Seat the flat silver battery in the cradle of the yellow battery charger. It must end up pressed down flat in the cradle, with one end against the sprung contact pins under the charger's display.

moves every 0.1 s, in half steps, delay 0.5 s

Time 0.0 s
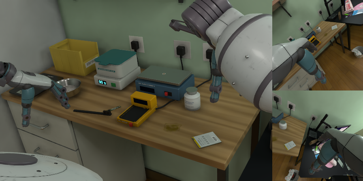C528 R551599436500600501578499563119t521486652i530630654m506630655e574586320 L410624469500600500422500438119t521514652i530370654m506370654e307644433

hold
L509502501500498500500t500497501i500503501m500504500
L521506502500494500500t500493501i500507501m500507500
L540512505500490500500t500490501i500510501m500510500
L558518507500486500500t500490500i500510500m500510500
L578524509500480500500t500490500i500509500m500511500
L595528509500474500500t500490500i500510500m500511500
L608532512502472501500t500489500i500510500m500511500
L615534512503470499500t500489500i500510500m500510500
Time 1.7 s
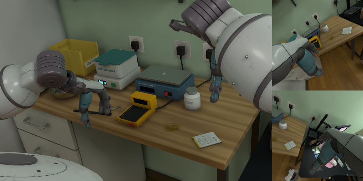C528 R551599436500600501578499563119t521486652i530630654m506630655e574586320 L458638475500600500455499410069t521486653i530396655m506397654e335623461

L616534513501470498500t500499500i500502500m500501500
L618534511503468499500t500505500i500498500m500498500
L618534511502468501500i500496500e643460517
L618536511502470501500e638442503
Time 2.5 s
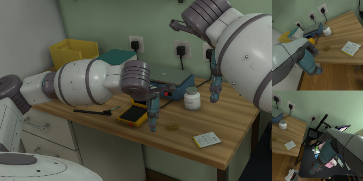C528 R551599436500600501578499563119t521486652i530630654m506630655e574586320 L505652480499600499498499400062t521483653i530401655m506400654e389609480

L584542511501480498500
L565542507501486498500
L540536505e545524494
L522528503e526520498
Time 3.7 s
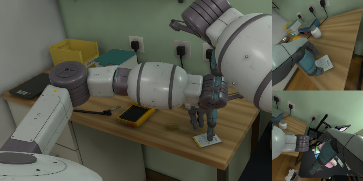C528 R551599435500600501578499563119t521486652i530630654m506630655e574586319 L540669484500600500526500403063t521484653i530401655m506400654e435604475

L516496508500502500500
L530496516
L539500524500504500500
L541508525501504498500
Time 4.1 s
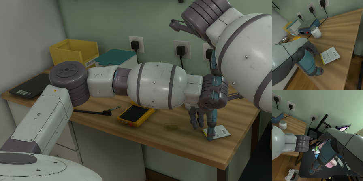C528 R551599436500600501578499563119t521486652i530630654m506630655e574586320 L540669484500600500526500403063t521484653i530400655m506400654e435604475

L534516521501504498500
L519518511
L509516504
L500510500
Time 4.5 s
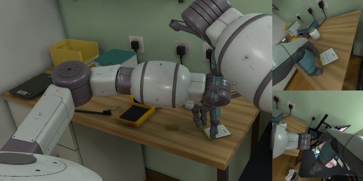C528 R551599436500600501578499563119t521486652i530630654m506630655e574586320 L547668488500600500524500403063t521484653i530400655m506400654e439603473

hold
hold
hold
L502500501
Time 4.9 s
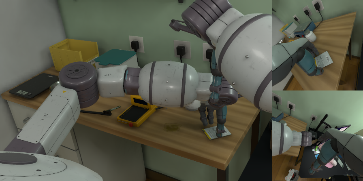C528 R551599436500600501578499563119t521486652i530630654m506630655e574586320 L551672490500600500523500403063t521484653i530400655m506400654e443605472

L505500503
L507502504500502500500
L508502506
L507502507e507510500
L508502506
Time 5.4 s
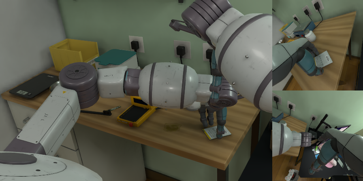C528 R551599436500600501578499563119t521486652i530630654m506630655e574586320 L550672490500600500523500403063t521484653i530400655m506400654e442605473

L506504506500502500500
L507502507
L506502506
L505506503
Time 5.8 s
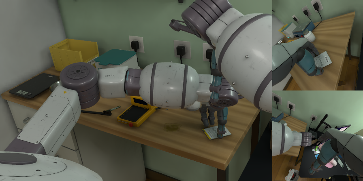C528 R551599436500600501578499563119t521486652i530630654m506630655e574586320 L552672491500600500522500403063t521484653i530400655m506400654e443605472

L502510501
L500514500
L500512500
L500512500
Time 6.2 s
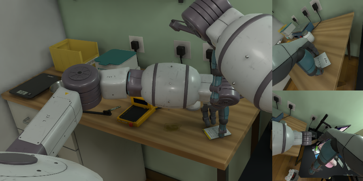C528 R551599436500600501578499563119t521486652i530630654m506630655e574586320 L553672492500600500521500402063t521484653i530400655m506400654e444606472

L500512500
L500500500
hold
hold
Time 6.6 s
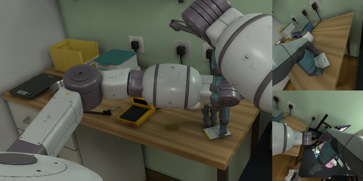C528 R551599436500600501578499563119t521486652i530630654m506630655e574586320 L553674493500600500521500402063t521484653i530400655m506400654e445607472

hold
hold
hold
L497500501t500496500i500502500m500502500
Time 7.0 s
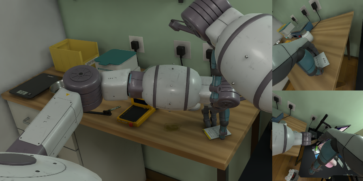C528 R551599435500600501578499563119t521486652i530630654m506630655e574586320 L553675493501600500521500402063t522484653i530400655m506400654e445607472

L494498501t500493500i500506500m500505500
Lt500490500i500509500m500508500
Lt500499500i501500500m500499500
Lt500494500i500503500m500502500
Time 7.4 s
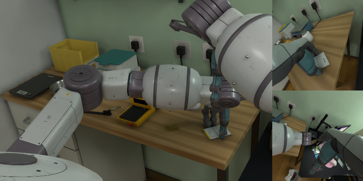C528 R551599436500600501578499563119t521486652i530630654m506630655e574586320 L553675493500600500521500402063t521484653i530400654m506400654e445607472

Lt500493499i500504499m500502499
Lt500492499
Lt500493499i500506499m500504499
Lt500492499m500504500
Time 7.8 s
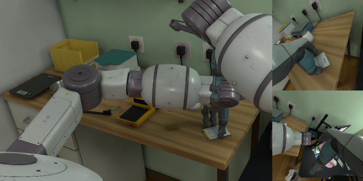C528 R551599436500600501578499563119t521486652i530630654m506630655e574586320 L553674493500600500521500402053t522478653i530406655m506405654e444607472

Li500505500
Lt501490499
Lt501489498i500505499m500504499
Li500506499m500505499
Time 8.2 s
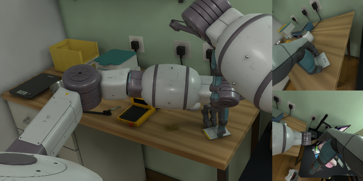C528 R551599435500600501578499563119t521486652i530630654m506630655e574586320 L553674493500600500521500402047t522474653i530409655m506406655e444607472

Lt501488498i500507499
Lt501487498
Lt501486498i500508499m500506499
Lt501485497
L500500500
L500494500500502500500
L500478500500506500500
L499456502500510500500
L493442503500518500500
L484438506500526500500
L471452512500532500500e436486517
L457470517500538500500
L451490520500540500500
L448496520500542500500
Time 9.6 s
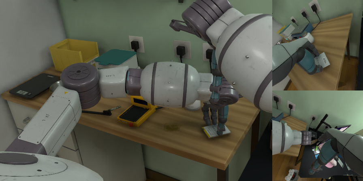C528 R551599436500600501578499563119t521486652i530630654m506630655e574586320 L552667493500600500515500401047t521474653i530409655m506405655e441603472

L448500520498540499500
L446500519497540501500
L448500520497540501500e410520512
L448500520500542500500e410524509
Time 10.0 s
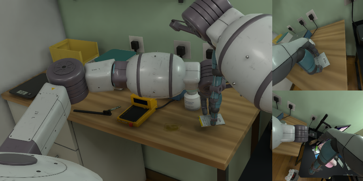C528 R551599436500600501578499563119t521486652i530630654m506630655e574586319 L545660496500600501489501401047t521474653i530409655m506405655e427601476

L448502520498542499500e412526506
L448500520498540499500
L447498522498540499500
L448500520498540499500
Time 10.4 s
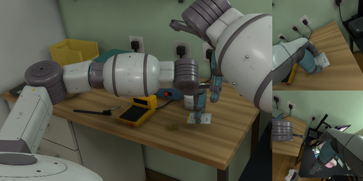C528 R551599436500600501578499563119t521486652i530630654m506630655e574586320 L535660500500600501462500408047t521474653i530409655m506405655e408603479

L448500520500540500500
L448500520499540502500
L448500520497542501500
L448500520497542501500
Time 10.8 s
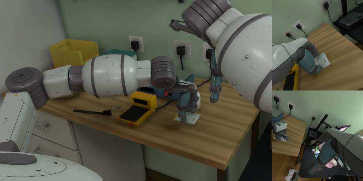C528 R551599436500600501578499563119t521486652i530630654m506630655e574586320 L526660503500600501440501420047t521474653i530409655m506405655e391608480

L447500522498540499500e448528492
L448500523500540500500
L449502526499540502500
L452500528499542502500
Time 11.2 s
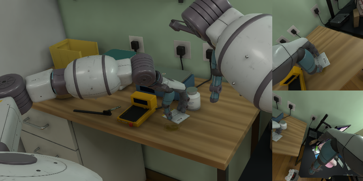C528 R551599436500600501578499563119t521486652i530630654m506630655e574586320 L515660507500600501420500440047t521474653i530409655m506405655e378611478

L453498531497542501500
L454500532498540499500
L454502532500540500500
L454502532499542502500
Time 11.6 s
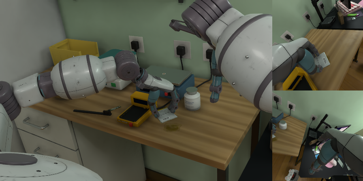C528 R551599436500600501578499563119t521486652i530630654m506630655e574586320 L503660512500600501405500469047t521474653i530409655m506405655e369615476

L454500532499542502500
L454500532499540502500
L456500530499540502500
L456500530499542502500e519506508
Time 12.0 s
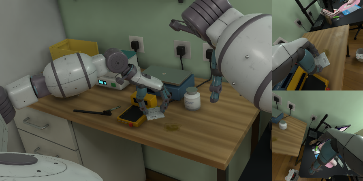C528 R551599436500600501578499563119t521486652i530630654m506630655e574586320 L495660517501600500400501493047t521474653i530409655m506405655e365617475

L456500530499540502500e523506508
L458502530501538503500e527502506
L465502527501532503500e527500506
L473506523501528503500
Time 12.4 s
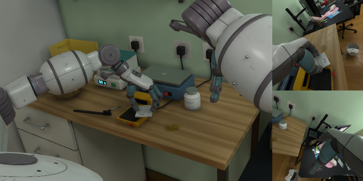C528 R551599436500600501578499563119t521486652i530630654m506630655e574586320 L486660524501600500402501522047t521474653i530409655m506405655e366618476

L481510518501520503500
L493516514501512503500
L499516509
hold
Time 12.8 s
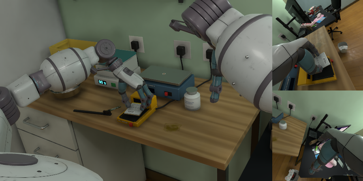C528 R551599436500600501578499563119t521486652i530630654m506630655e574586320 L477660530501600500413501550047t521474653i530409655m506405655e371619477

L499502502
hold
hold
L506504502
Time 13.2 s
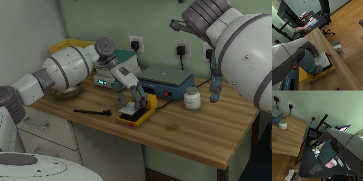C528 R551599436500600501578499563119t521486652i530630654m506630655e574586320 L474663533501600500419501558047t521474653i530409655m506405655e374619478

L513508502
L515512503
L513512502
L509512504
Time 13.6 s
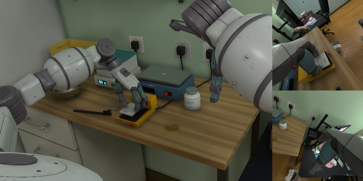C528 R551599436500600501578499563119t521486652i530630654m506630655e574586320 L474663534500600500419500558047t521474653i530409655m506405655e374619478

L508510503
L504506505
L502502504
L501500503
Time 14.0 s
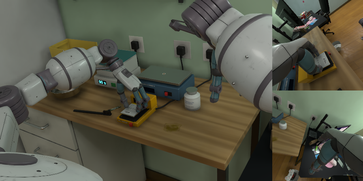C528 R551599436500600501578499563119t521486652i530630654m506630655e574586320 L476665534500600500418500558047t521474653i530409655m506405655e377620479

hold
hold
L500502500
L500508500
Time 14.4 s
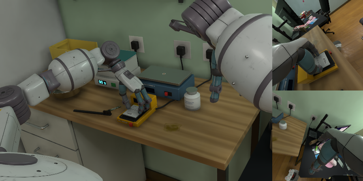C528 R551599436500600501578499563119t521486652i530630654m506630655e574586320 L478667535500600500418500558047t521474653i530409655m506405655e378620479

L500512500
L500514500
L500512500
L500518500
L499522502
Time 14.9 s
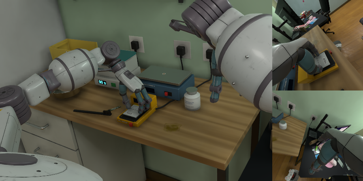C528 R551599436500600501578499563119t521486652i530630654m506630655e574586320 L478667535500600500418500558047t521474653i530409655m506405655e378620479

L499526502
L499532502
L499536502
L498540503
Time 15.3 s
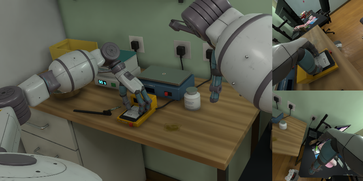C528 R551599435500600501578499563119t521486652i530630654m506630655e574586320 L478668535501600500418501558047t521475653i530410654m506406654e378621479

L499546504
L499550504
L501506506499500502500
hold
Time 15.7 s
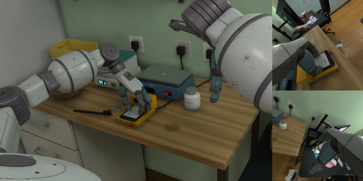C528 R550599435500600501578499563119t521486652i530630654m506630655e574586320 L478668534502600500418501558047t521476653i530410654m506407654e378621479

L501508506
hold
hold
hold
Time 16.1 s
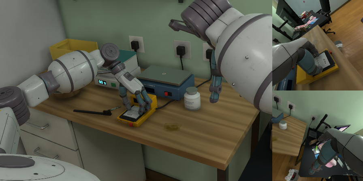C528 R551599435500600501578499563119t521486652i530630654m506630655e574586320 L478668535502600500418502557047t521475653i530410654m506406655e378621479

L497506501499502504500
L497504501
hold
L498504499
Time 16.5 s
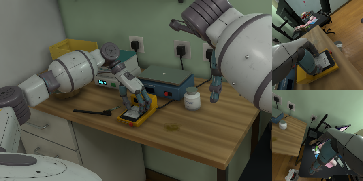C528 R551599435500600501578499563119t521486652i530630654m506630655e574586320 L478668535502600500418502557047t521475653i530410654m506406655e378620479

hold
hold
hold
L497502501t501486498
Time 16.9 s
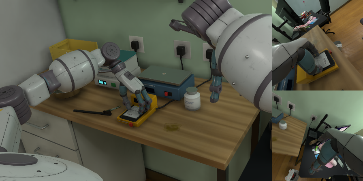C528 R551599435500600501578499563119t521486652i530630654m506630655e574586320 L478668535501600499418501558047t521475653i530410654m506406655e378620479

L497500501t501493499i500502499m500502499
Lt500502500i500496500m500499500
Lt500505500i500495500m500498500
L501500498502500501500t500506500i500494500
Lt500507500
L500500500
L500498500t500501500i500497501
L502494501t500499500i500497501
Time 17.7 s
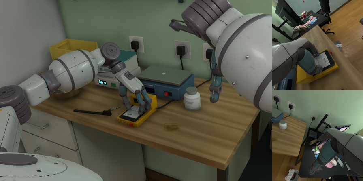C528 R551599436500600501578499563119t521486652i530630654m506630655e574586320 L478668535500600499419501558048t521475653i530408654m506405654e378620479

L500488500i500499500
L500480500i500502500
L500472500
L502466501
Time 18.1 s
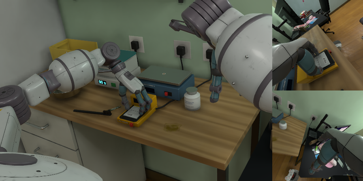C528 R551599436500600501578499563119t521486652i530630654m506630655e574586320 L478668535500600500419500558057t521482653i530404654m506404654e378620479

L500464500
L500466500
L500468500
hold
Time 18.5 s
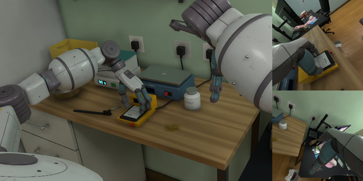C528 R551599436500600501578499563119t521486652i530630654m506630655e574586320 L478665535500600500418500558057t521480653i530403655m506404654e378619479

L500494500
hold
hold
L500486500t500503500i500496500m500496500
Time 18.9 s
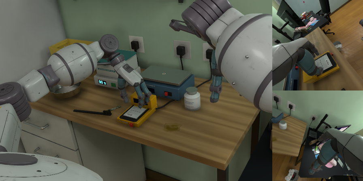C528 R551599436500600501578499563119t521486652i530630654m506630655e574586320 L478658535500600500419500558056t521480653i530404655m506404654e379616479

L500472500t500507500i500493500m500493500
L495456504t500510500i500490500m500490500
L486448510t500511500i500489500m500490500
L469446520t500508500m500492500
L458448530m500496500
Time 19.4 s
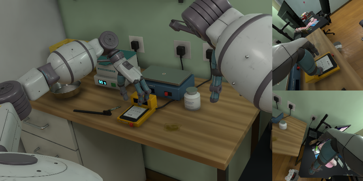C528 R551599436500600501578499563119t521486652i530630654m506630655e574586320 L478656535500600500419500558056t521481653i530404655m506404654e379616479

L454460532e504494501
L461470529
L471484522
L480490515
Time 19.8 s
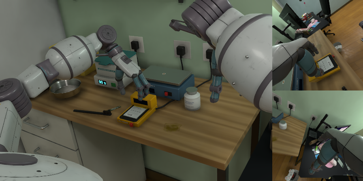C528 R551599436500600501578499563119t521486652i530630654m506630655e574586320 L475646537500600500419500558082t521493653i530391655m506391655e380612479

L490494508
hold
L500500500
hold
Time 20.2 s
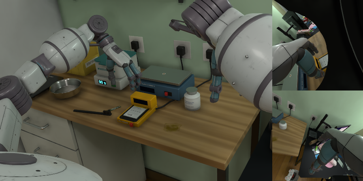C528 R551599436500600501578499563119t521486652i530630654m506630655e574586320 L468640542501600500419500558085t521494653i530390655m506390655e381611479

hold
hold
hold
hold
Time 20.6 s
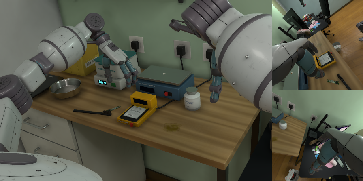C528 R551599436500600501578499563119t521486652i530630654m506630655e574586320 L466639544500600500419500558085t521495653i530390655m506390655e381611479

hold
hold
hold
hold
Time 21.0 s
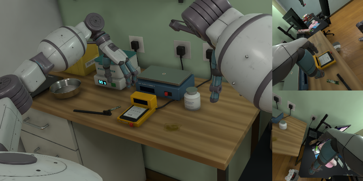C528 R551599436500600501578499563119t521486652i530630654m506630655e574586320 L466639544500600500419500558085t521495653i530390655m506390655e381611479

hold
hold
hold
hold
